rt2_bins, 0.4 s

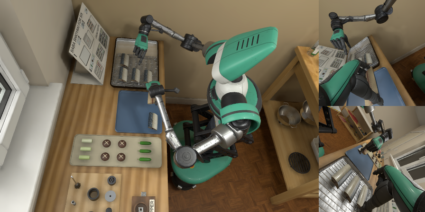R 527 -282 139, 30 24 -92, -9 97 23, 71, tips 15 -12 123, 16 103 125, 6 44 75, -10 40 66, -22 39 60. L 426 -47 98, -5 -4 -100, -6 100 -4, 63, tips 15 7 125, 16 -99 126, 6 -44 66, -10 -42 58, -21 -41 52. Base. Camera 559 724 1191, -12 -53 -84, -99 3 12

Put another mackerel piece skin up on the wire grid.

0 128 172 138 148 90 161 66 128 128 128 128 128 128 128 128 128 128 128 128 128 128 128 140 137 142 107 169 152 127 128 126 128 128 130 128 128 128 127 128 128 128 128 128 127 128 128 128
